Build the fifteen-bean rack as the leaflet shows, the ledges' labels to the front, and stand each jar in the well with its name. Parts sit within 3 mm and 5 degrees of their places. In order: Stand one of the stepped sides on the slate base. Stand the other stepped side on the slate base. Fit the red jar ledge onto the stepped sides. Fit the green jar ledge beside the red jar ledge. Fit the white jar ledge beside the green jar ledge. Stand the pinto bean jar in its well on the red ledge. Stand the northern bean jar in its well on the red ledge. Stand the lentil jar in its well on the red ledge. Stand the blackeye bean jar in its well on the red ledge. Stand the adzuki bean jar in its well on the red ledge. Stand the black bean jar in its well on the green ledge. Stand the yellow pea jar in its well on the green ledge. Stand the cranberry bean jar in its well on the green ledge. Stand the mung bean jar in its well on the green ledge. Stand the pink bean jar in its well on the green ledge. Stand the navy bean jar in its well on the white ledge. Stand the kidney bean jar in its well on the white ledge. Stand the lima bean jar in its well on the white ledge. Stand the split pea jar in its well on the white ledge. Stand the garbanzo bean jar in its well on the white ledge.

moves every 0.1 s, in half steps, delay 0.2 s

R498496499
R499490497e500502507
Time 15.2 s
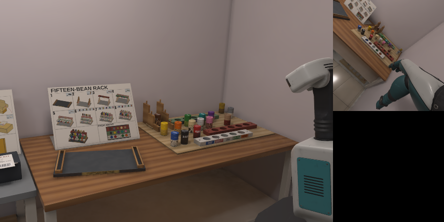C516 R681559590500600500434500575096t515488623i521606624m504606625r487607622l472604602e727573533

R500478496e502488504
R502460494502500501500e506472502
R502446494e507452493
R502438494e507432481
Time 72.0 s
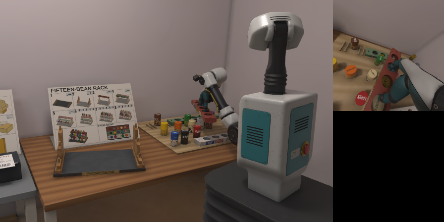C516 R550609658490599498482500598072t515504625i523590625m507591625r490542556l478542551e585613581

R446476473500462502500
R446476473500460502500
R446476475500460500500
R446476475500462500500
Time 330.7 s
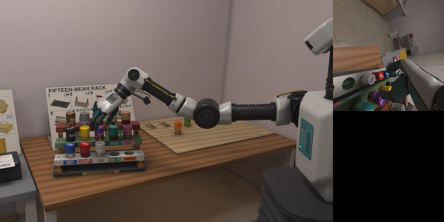C516 R442596551461588526444500417055t515512624i524582625m506582626r490540565l478539560e542580538

R565488590500530500500
R568496593501532499500
R568496593501532499500
R567496591500532500500
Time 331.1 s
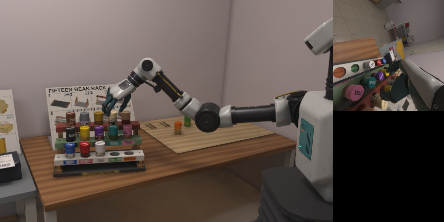C516 R454591569467588533429500430056t515511624i524582625m506582626r490540566l478539560e547591548

R567496591500532500500
R565498590500530500500
R567496591501530499500
R567496594501532499500
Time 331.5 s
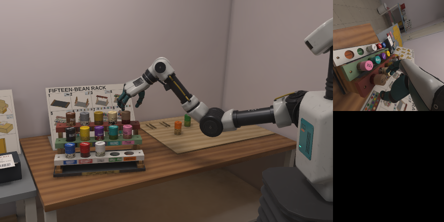C516 R467591589475588540415500448056t515511624i524582625m506582626r490540566l478539560e555597561

R565496593500532500500
R567496594500532500500
R568496593500530500500
R567496591500530500500
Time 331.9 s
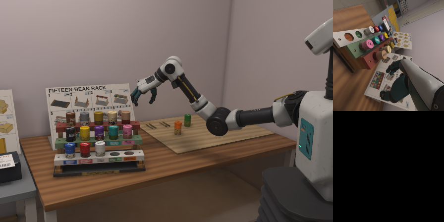C516 R481591609485588544405500468056t515511624i524582625m506582626r490540566l478539560e565599574

R565496593500532500500
R565494593500532500500
R567496594501532499500
R567496594501530499500
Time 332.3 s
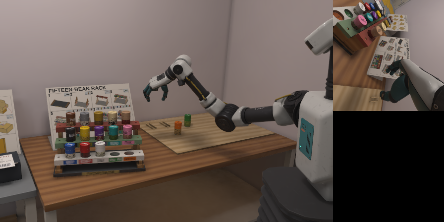C516 R494591629495588546401500489056t515511624i524582625m506582626r490540566l478539560e576597585

R565494593500530500500
R565494593501532501500
R567496594501532501500
R568496593501532499500
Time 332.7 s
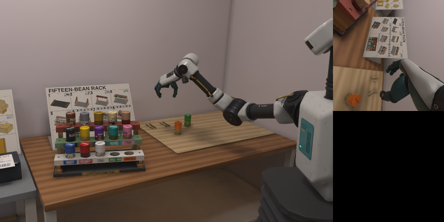C516 R507591649505589546401500511056t515511624i524582625m506582626r490540566l478539560e585592593

R568496593501532499500
R565494593501530501500
R565496593501530501500
R565508593503530500500
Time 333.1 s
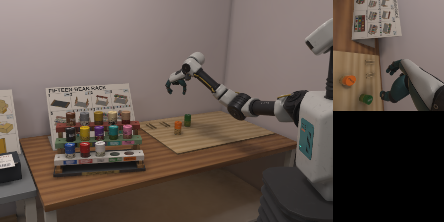C516 R521591668516588544406500533056t515511624i524582625m506582626r490540566l478539560e587586596

R560526584501528499500
R547556563501522499500
R531586537501514499500
R517606517
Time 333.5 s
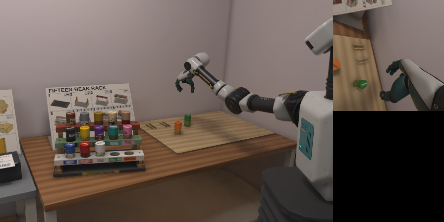C516 R534595687524589539415500552056t515511624i524582625m506582626r490540566l478539560e583580595

R508608503
R504586496
R503562494
R503532494501500501500
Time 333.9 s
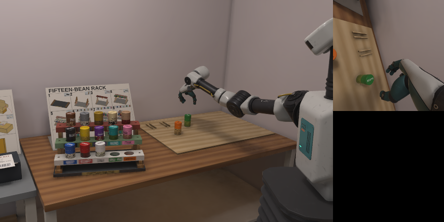C516 R536616692527588539417501556056t515511624i524582625m506582626r490540566l478539560e589589596

hold
hold
hold
hold
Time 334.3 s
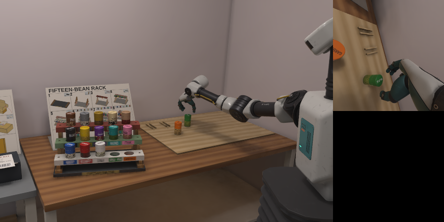C516 R536622692526588539417500556056t515511624i524582625m506582626r490540566l478539560e590591596

hold
R504496493
R503496489
hold
hold
